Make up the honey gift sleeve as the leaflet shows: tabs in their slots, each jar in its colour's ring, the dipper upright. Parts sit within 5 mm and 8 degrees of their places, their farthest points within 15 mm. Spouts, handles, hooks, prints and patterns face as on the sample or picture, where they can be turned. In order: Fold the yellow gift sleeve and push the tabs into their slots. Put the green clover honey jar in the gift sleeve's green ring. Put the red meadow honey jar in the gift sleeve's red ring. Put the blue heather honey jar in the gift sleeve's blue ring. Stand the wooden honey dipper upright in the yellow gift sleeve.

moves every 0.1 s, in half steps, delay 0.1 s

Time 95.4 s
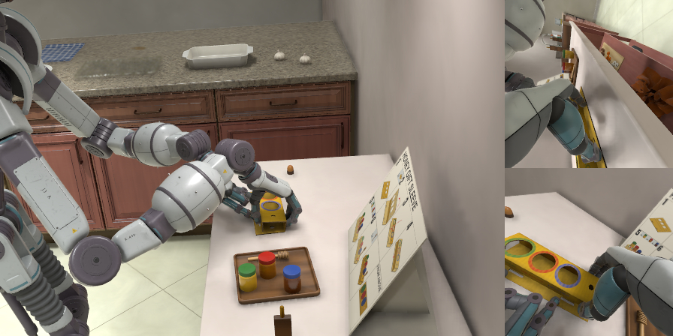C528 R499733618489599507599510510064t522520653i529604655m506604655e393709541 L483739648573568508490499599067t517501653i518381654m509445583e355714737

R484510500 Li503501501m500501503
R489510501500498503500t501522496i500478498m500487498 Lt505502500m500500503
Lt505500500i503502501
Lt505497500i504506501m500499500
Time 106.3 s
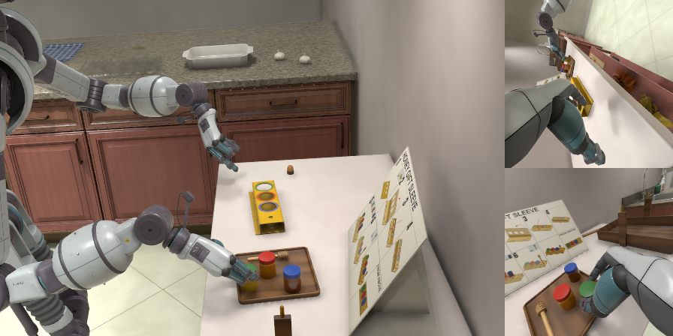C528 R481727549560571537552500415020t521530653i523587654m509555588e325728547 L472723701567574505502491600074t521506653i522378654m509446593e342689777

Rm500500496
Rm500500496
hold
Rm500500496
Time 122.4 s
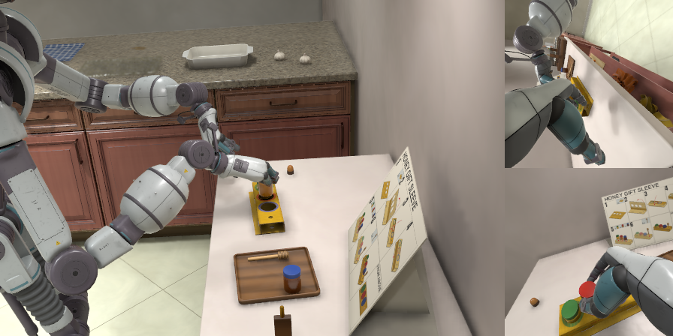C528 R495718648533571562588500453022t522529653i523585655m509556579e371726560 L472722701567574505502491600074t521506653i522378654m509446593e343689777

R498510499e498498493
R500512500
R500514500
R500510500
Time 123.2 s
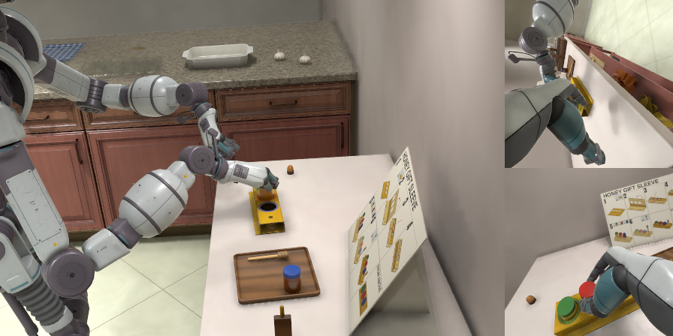C528 R495723647533571562588500453022t522529653i523585655m509556579e369726559 L472722701567574505502491600074t521506653i522378654m509446593e342688777

R500512500
R498512499
R500510500
R500510500
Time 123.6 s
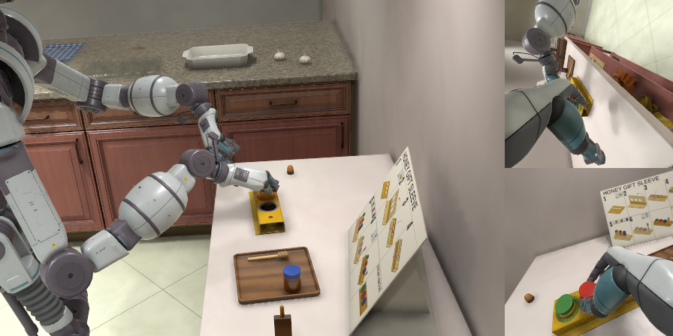C528 R495725647533571562588500453022t522529653i523585655m509556579e368727559 L472722701567574505502491600074t521506653i522378654m509446593e342688777

R500512500
R500512500
R500512500
R500510500
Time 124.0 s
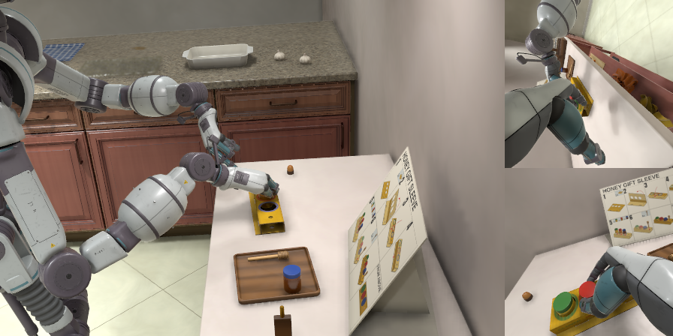C528 R495727647533571562588500453022t522529653i523585655m509556579e367727559 L472722701567574505502491600074t521506653i522378654m509446593e342688777

R498510499
hold
R500500500
hold
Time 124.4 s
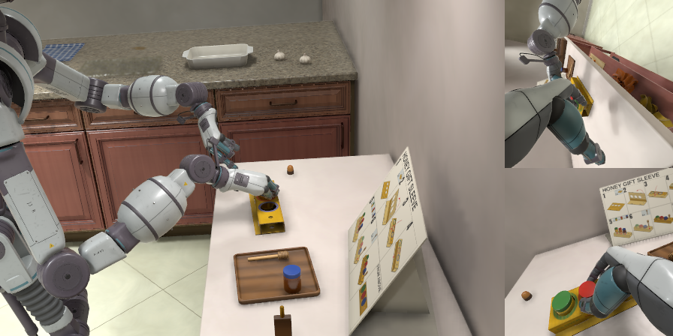C528 R495728647533571562588500453022t523529653i523585655m509556579e367727559 L472722701567574505502491600074t521506653i522378654m509446593e342688777

hold
hold
hold
hold
Rt501516497i502483496
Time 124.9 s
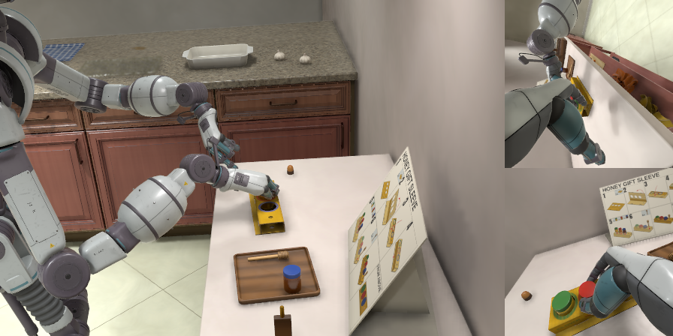C528 R495728647533571562588500453023t522528653i523586655m509556579e367727559 L472722701567574505502491600074t521506653i522378654m509446593e342688777

Rt500505499i500495499
Rt500499500i500501500
hold
Ri500501500
Rt500499500
Rt500497500i500503500
Rt500493500i499507500m500499505
Rt500492500i499509500m500500507
Rt499495500i499506500m500500507
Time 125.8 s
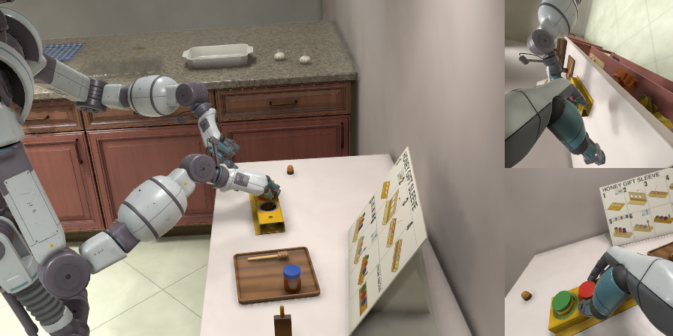C528 R495728647533571562588500453034t522521653i522594655m509555583e367727559 L472722701567574505502491600074t521506653i522378654m509446593e342688777

Rt499499500m500500507
Rm500499506
Rm500499505
Rm500499503
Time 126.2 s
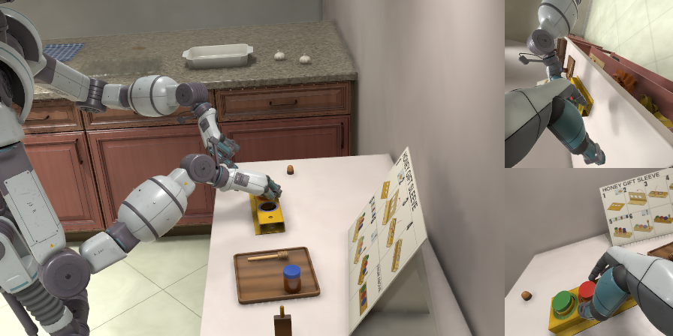C528 R495728647533571562588500453036t521520653i522597655m509554591e367727559 L472722701567574505502491600074t521506653i522378654m509446593e342688777

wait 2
R498494499
R495468491
R493444477500502500500t500498500i500502500
R494442452500506500500t500497500i500503500
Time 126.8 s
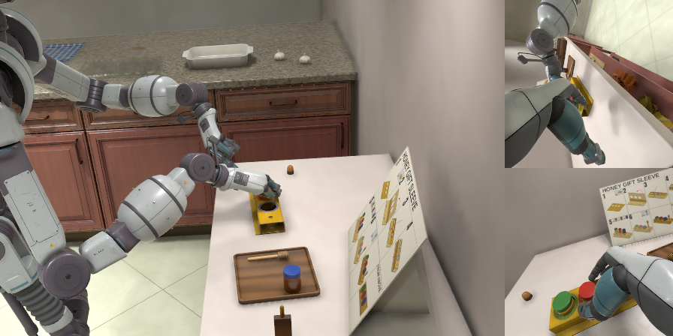C528 R495724646533571562588500453035t521520653i522597655m509554592e367727558 L472722701567574505502491600074t521506653i522378654m509446593e342688777

R499462428500508500500e494490459
R506482400500514500500e482490445
R511492383500516500500e475488442
R510498378500518500500e471490444
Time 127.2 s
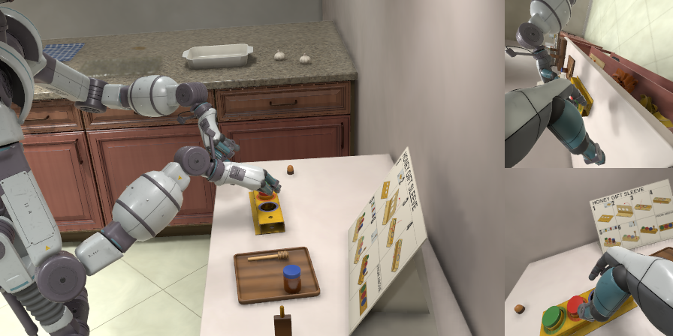C528 R495717630538571560584500446039t521517653i522599655m509554592e364725549 L472722701567574505502491600074t521506653i522378654m509446593e342688777

R510498378500518500500e471488446
R510500378500518500500e471488449
R512498379500518500500e473486453
R512498379500520500500e474486456
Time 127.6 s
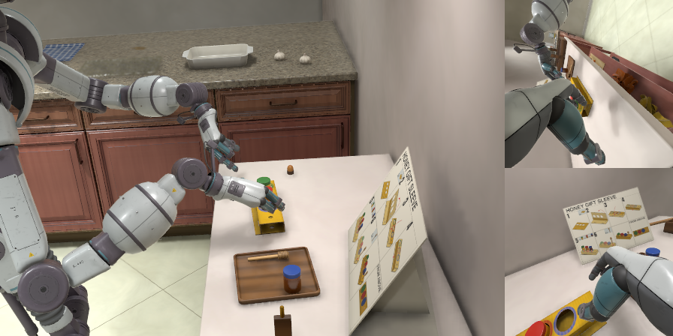C528 R497716605545570555578500437039t521517653i522599655m509554592e358722538 L472722701567574505502491600074t521506653i522378654m509446593e342688777

R512498379500520500500
R512498379500520500500
R512498379499518502500e479484463
R512498379499518502500e481482462
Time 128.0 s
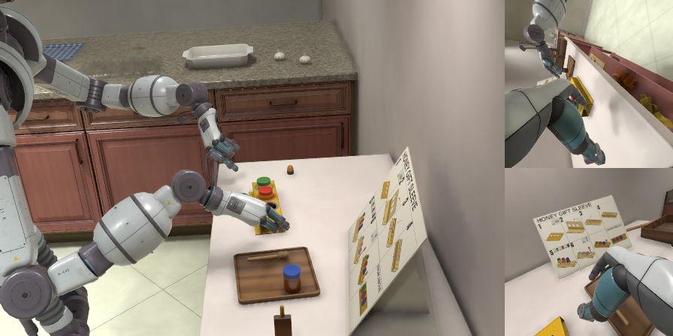C528 R500716581551570549569500427039t521517653i522599655m509554592e353720530 L472722701567574505502491600074t521506653i522378654m509446593e342688777

R512498379498518499500e483484464
R511504383500518500500e482488471
R510508391500518500500e486488473
R511504396498516499500
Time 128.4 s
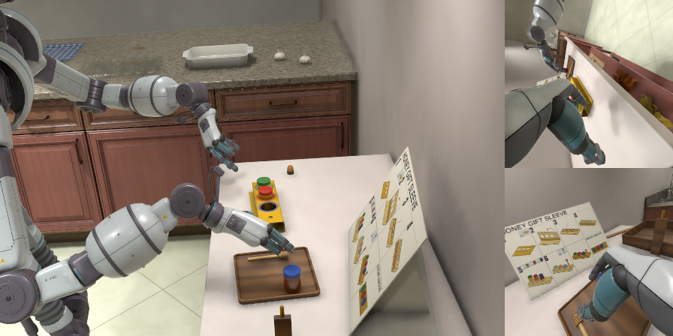C528 R502716557556571543560501420039t521517653i522599655m509554592e350716524 L472723701566575505502491600074t521506653i522378654m509446593e342689777

R507512411497512500500
R504510444
hold
hold
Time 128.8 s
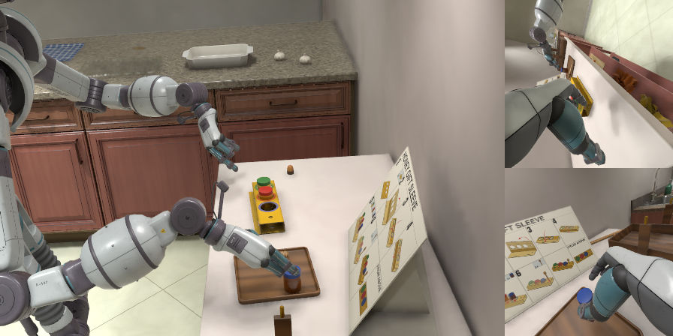C528 R503718542559571539554500416039t521517653i522599655m509554592e348715521 L472722701567574505502491600074t521506653i522378654m509446593e342688777

hold
R503504502t500501500
R515522510t500505500i500496500
R526542516i500495500
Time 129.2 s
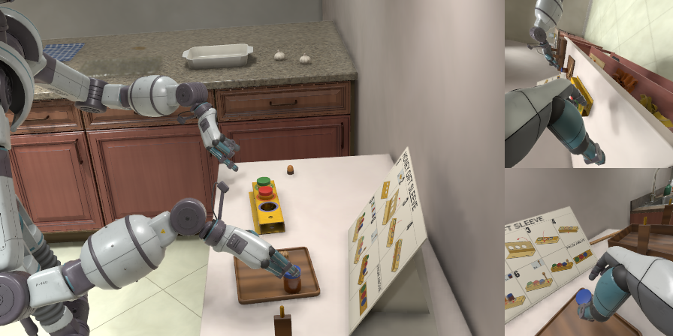C528 R504718542559571538554500416039t521518653i522599655m509554592e349715522 L472722701567574505502491600074t521506653i522378654m509446593e343688777

R526548516t500502500i500498500e514512524
R518540509t501508499i501492499m500500498e506508515
R508522503t500502500i500497500m500500501e501504508
R500508500500502500500t500503500i500495500e501504506
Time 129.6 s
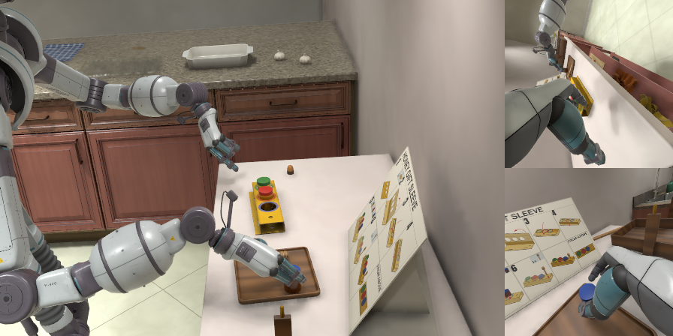C528 R508727545559571538554500416029t522524653i522592655m509554591e351717525 L472722701567574505502491600074t521506653i522378654m509446593e342688777

Rt500497500i500496500
Rt500498500i501495500
Ri501495500
Ri501495500
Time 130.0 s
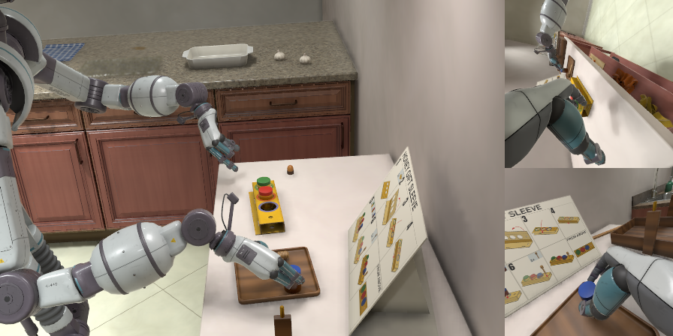C528 R508727545560571538554500416028t521523653i523588655m509554593e351717526 L472722701567574505502491600074t521506653i522378654m509446593e343688777

Ri500495500 L500500500
Rt500503500i500497499
Rt501512499i501490498m500500497
Rt502521496i503483495m500499496
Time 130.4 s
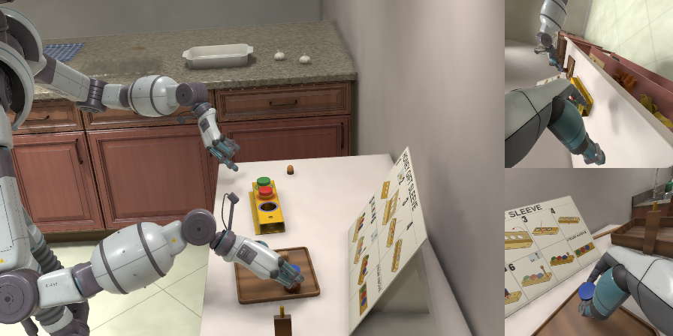C528 R508727545560571538554500416025t521523653i523583654m509554593e351717526 L472722701567574505502491600074t521506653i522378654m509446593e343688777

Rt501523495i503479494
R500476500t501524495i503477493m500500496
R500434500m500500496
R501402506m500500496e529480477
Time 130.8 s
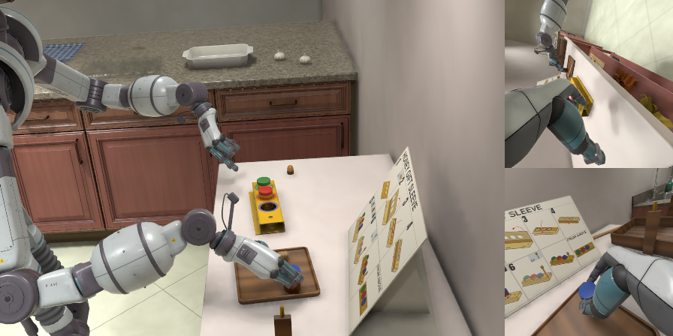C528 R508725545560571538553500416022t521526653i523582654m509554588e352717525 L472722701567574505502491600074t521506653i522378654m509446593e343689777

R498402516500498500500t503523495m500500496e531478476
R494430543500492500500e526486487
R490462574500486500500m500500496e519496502
R489488598500480500500e514504511
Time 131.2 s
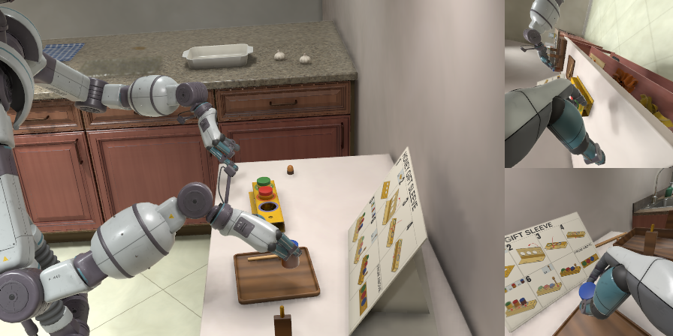C528 R507708550559571540556500417022t521526653i523582654m509554583e358714522 L472722701567574505502491600074t521506653i522378654m509446593e342688777

R487500610500478500500m500501497e514508518
R486502614500478500500e514510521
R486500614500480500500e516510525
R486502614502478501500t503524495m500501498e517510526
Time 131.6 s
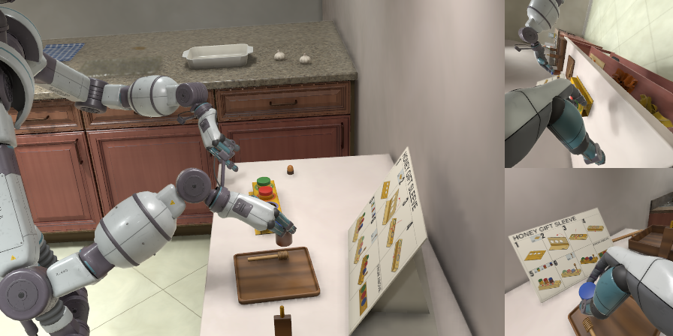C528 R505707572552571547567499426022t521526653i523582654m509555580e360716527 L472722701567574506502491600074t521506653i522378654m509446593e343688777

R486506614502478501500e519510528
R486504614501478498500e520510529
R486502614501480498500e522510533
R486502614502478501500
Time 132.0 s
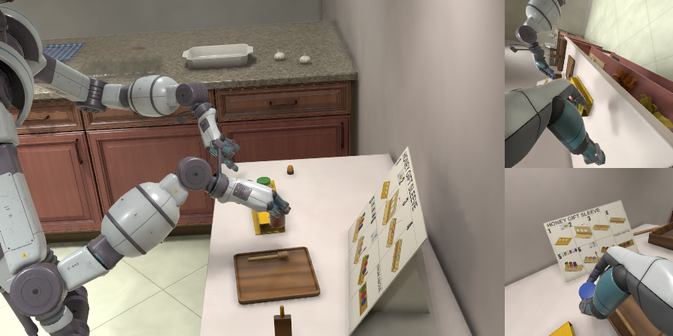C528 R502708596545571554577499436023t521526653i523582654m509555578e365718533 L472722701567574506502491600074t521506653i522378654m509446593e343688777

R487502612502478501500
R487512607500480500500
R489524598500484500500e513514538
R489532588500488500500e509514537
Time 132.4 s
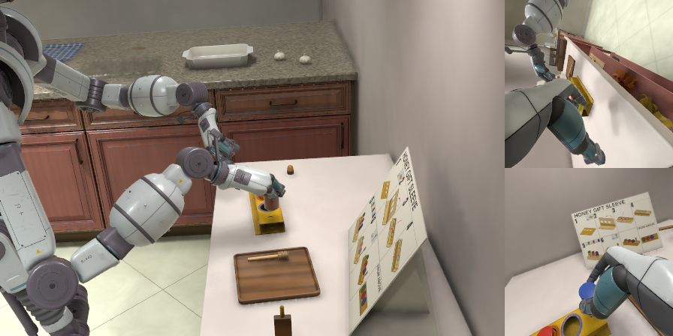C528 R499710618537571560585500447023t521526653i523582654m509555578e369721542 L472722701567574506502491600074t521506653i522378654m509446593e343688777

R488540583503490500500e500516538
R490538564503492500500
R494520533
hold
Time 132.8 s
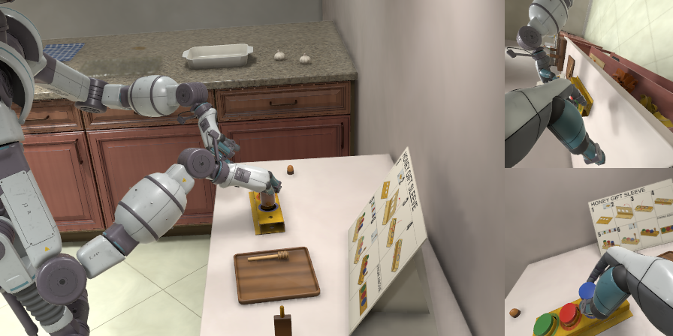C528 R497717633533571563588500453023t521526653i523582654m509555578e369723548 L472722701567574505502491600074t521506653i522378654m509446593e343689777

R500498497500500500500
hold
hold
R500500500
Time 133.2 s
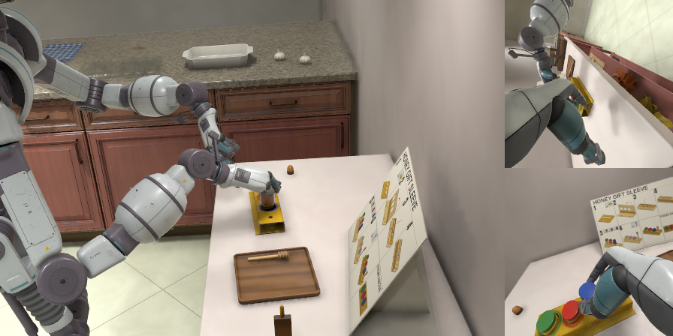C528 R497717633533571563588500453023t521526653i523582654m509555578e369723548 L472722701567574505502491600074t521506653i522378654m509446593e343688777

hold
R501500498
hold
hold
hold
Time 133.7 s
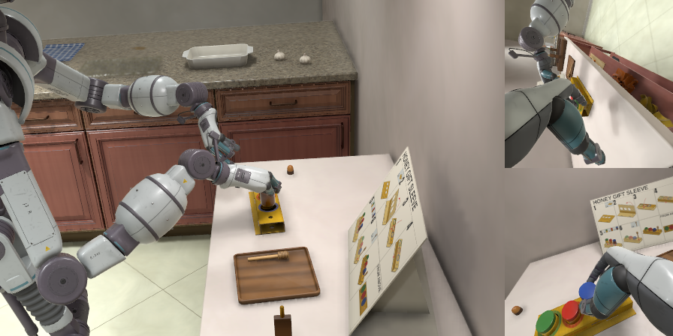C528 R497717633533571563588500453023t521526653i523582654m509555578e369723548 L472722701567574505502491600074t521506653i522378654m509446593e343688777

R500500497
R501502493
R502504491
R501508496t504524495i503478494
R500510497
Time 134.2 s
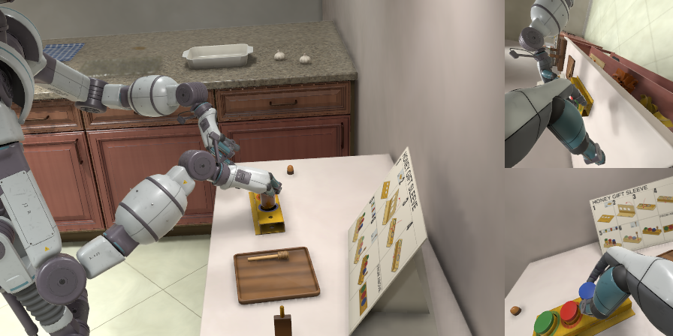C528 R497718632533571563588500453023t521526653i523582654m509555578e369723547 L472722701567574505502491600074t521506653i522378654m509446593e343688777

R500512500
R500512500
R500512500
R498512499
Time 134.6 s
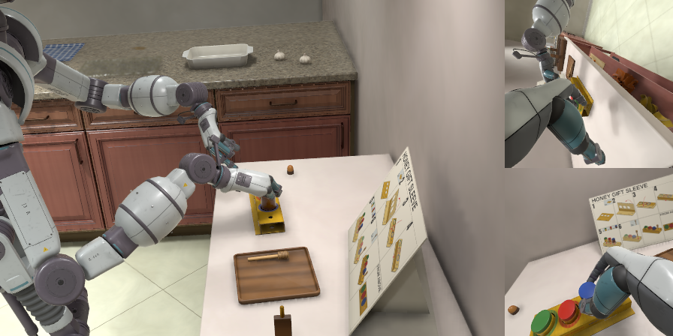C528 R497721632533571563588500453023t522526653i523583655m509555578e368723547 L472722701567574505502491600074t521506653i522378654m509446593e343688777

R500512500
R500512500
R500512500
R500510500
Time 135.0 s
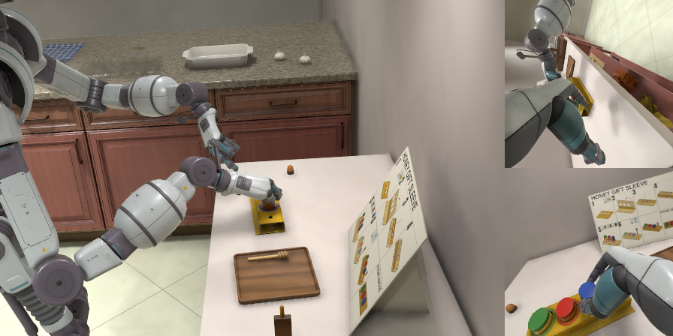C528 R497723632533571563588500453023t522526653i523583655m509555578e366724547 L472722701567574505502491600074t521506653i522378654m509446593e343688777

R500510500
R500510500
R499512502
R499512502
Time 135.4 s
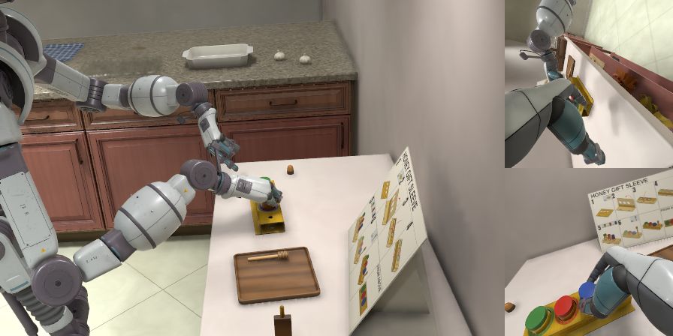C528 R497725632533571563588500453023t522526653i523583655m509555578e366724548 L472722701567574505502491600074t521506653i522378654m509446593e343688777

R500512500
R500512500
R498512499
R498510499
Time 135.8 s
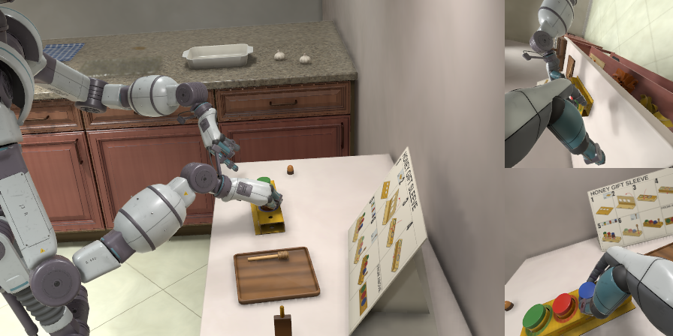C528 R497728632533571563588500453023t522526653i523583655m509555578e365725548 L472722701567574505502491600074t521506653i522378654m509446593e343688777

hold
R500498500t501523495i504477493
hold
hold
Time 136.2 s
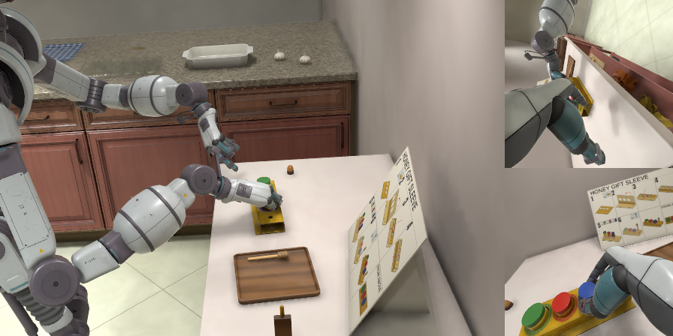C528 R497728632533571563588500453023t522526653i523583655m509555578e364725548 L472722701567574505502491600074t521506653i522378654m509446593e342689777

hold
hold
R500500500
Rt501513498i501487497
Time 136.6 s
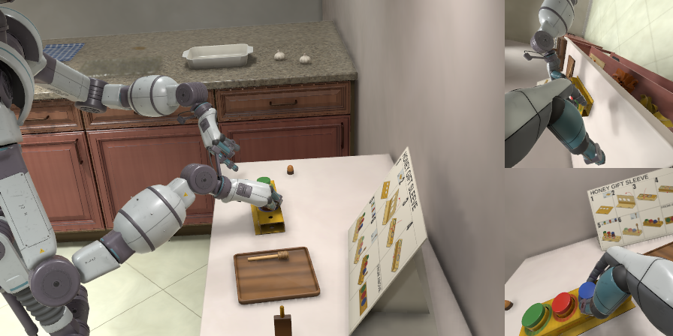C528 R497728632533571563588500453023t521526653i523583655m509555578e365725548 L472722701567574505502491600074t521506653i522378654m509446593e343688777

Rt500501500i500499500
Rt500499500i500501500
hold
Rt500499500i500501500
hold
Rt500496500i499504500
Rt500493499i498511499m500499506
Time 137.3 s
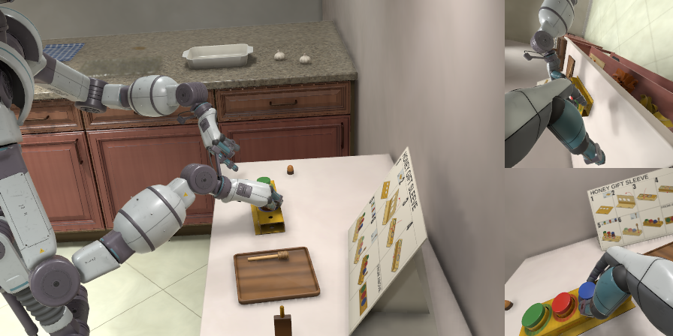C528 R497728632533571563588500453027t521524653i523586655m509555578e365725548 L472722701567574505502491600074t521506653i522378654m509446593e343688777

Ri499511499m500499507
Rt500497500i499507500m500500507
Rt500501500i500502500m500500508
Rm499500507
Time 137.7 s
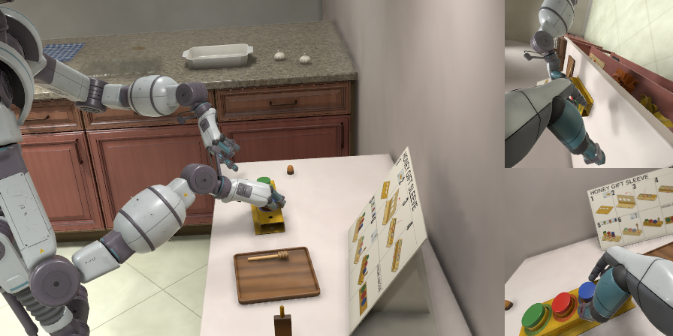C528 R497728632533571563588500453038t521517653i521597655m509555586e365725548 L472722701567574505502491600074t521506653i522378654m509446593e343688777

Rt500502500m499500506
hold
Rm500500501
hold
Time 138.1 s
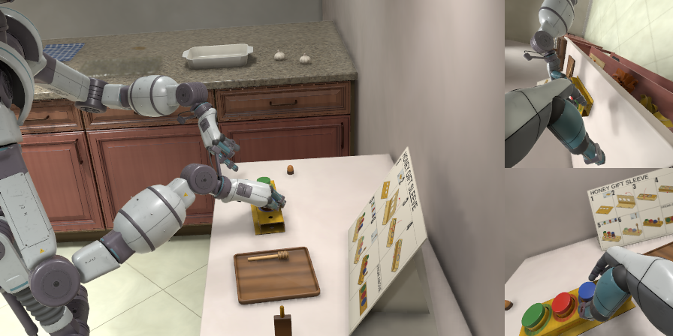C528 R497728632533571563588500453036t521520653i521597654m508554593e365725548 L472722701567574505502491600074t521506653i522378654m509446593e343688777

R498488496
R494462488
R493444479498496499500t500503500i500497500
R494448475497488498500t500506500i500494500
R500466472494478498500t500509500i501491500
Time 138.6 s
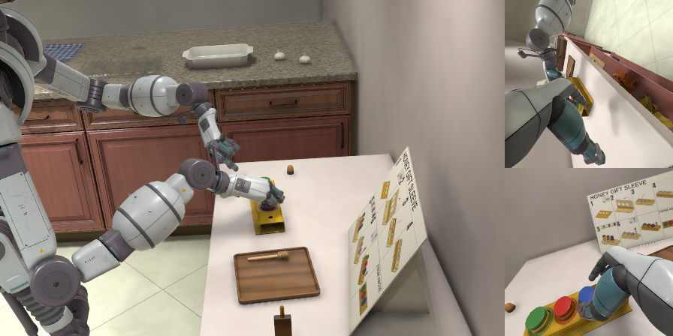C528 R496720629533571563589499454034t521521653i522595654m508554593e367722543 L472722701567574505502491600074t521506653i522378654m509446593e343688777

R505484471494470498500t500511500i501489500
R511494470492464497500t500503500i500496500
R511498470494460495500t500498500i500501500e537428399
R511496470494460495500t500499500i500499500e540420401
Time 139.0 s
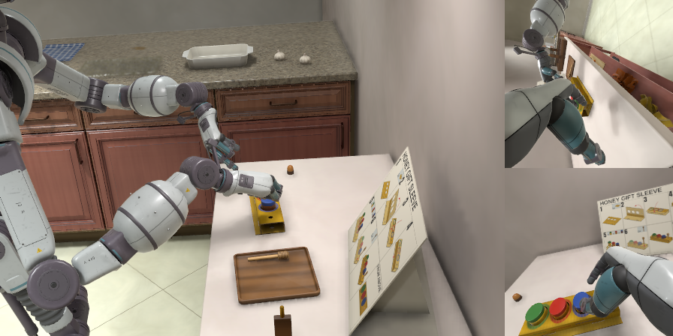C528 R497717624521574564596495474020t521530653i522586655m508554592e373711526 L472722701567574505502491600074t521506653i522378654m509446593e343689777

R509498469494460495500t500503500i500497500
R509496469494462495500i500496500
R509498469492462497500t500504499i500496499
R511498470492462497500t501512497i502488497m500500497
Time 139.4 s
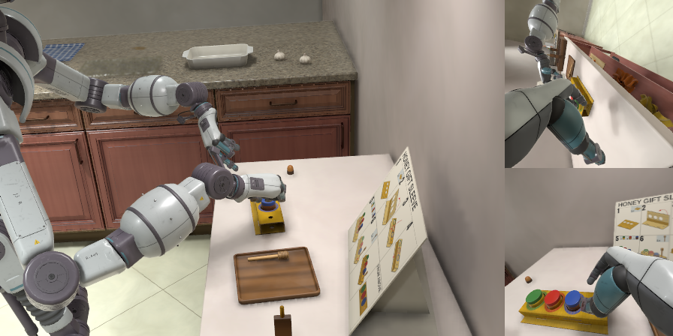C528 R498717618506576564600491501018t521531653i523584655m508554592e380696510 L472722701567574505502491600074t521506653i522378654m509446593e343688777

R512498469494460495500t500501500i500500501m500500501
R511498470494460495500t500503500i500497500m500500499
R511496470492462494500t499494502i499506502m500500502
R511496473491462495500t500497501
